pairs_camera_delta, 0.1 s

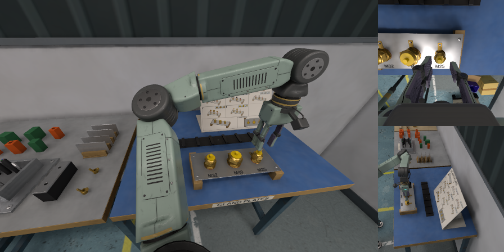R 265 56 441, 0 81 59, 99 -8 10, 40. Base. Camera 1323, 0 -81 -58

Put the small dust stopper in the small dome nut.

position x=+18 y=-34 z=-22 rotation rx=+0.1 ry=+0.0 rz=+0.1
